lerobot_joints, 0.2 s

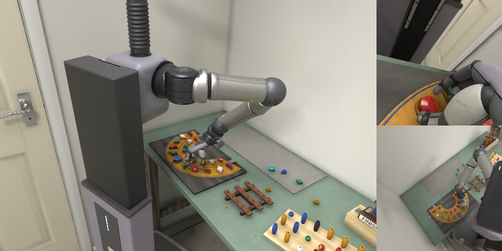R joints 89 50 38 120 114 40 100, 202 -116 800, -21 -15 -97, -58 81 1, 18, tips 12 18 104, 13 60 105, 5 36 62, -8 34 55. Torso joints 832. Base. Camera -570 -684 1527, 69 54 -49, 62 -78 1
{"j1.pos": 88.8, "j2.pos": 49.8, "j3.pos": 38.1, "j4.pos": 120.3, "j5.pos": 113.7, "j6.pos": 40.5, "j7.pos": 100.3, "grip.pos": 22, "thumb_x.pos": 12.5, "thumb_y.pos": 18.2, "thumb_z.pos": 104.4, "index_x.pos": 12.7, "index_y.pos": 60.3, "index_z.pos": 105.4, "middle_x.pos": 5.4, "middle_y.pos": 36.4, "middle_z.pos": 62.0, "ring_x.pos": -8.4, "ring_y.pos": 34.1, "ring_z.pos": 55.0, "t1.pos": 831.9, "forward.pos": 0.0, "left.pos": 0.0, "turn_left.pos": 0.0}

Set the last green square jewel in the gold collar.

{"j1.pos": 92.0, "j2.pos": 52.2, "j3.pos": 38.4, "j4.pos": 121.0, "j5.pos": 115.5, "j6.pos": 46.0, "j7.pos": 96.0, "grip.pos": 21, "thumb_x.pos": 12.3, "thumb_y.pos": 18.4, "thumb_z.pos": 104.4, "index_x.pos": 12.9, "index_y.pos": 59.9, "index_z.pos": 105.4, "middle_x.pos": 4.7, "middle_y.pos": 36.7, "middle_z.pos": 61.5, "ring_x.pos": -8.4, "ring_y.pos": 33.9, "ring_z.pos": 54.7, "t1.pos": 831.9, "forward.pos": -0.1, "left.pos": 0.1, "turn_left.pos": 0.0}
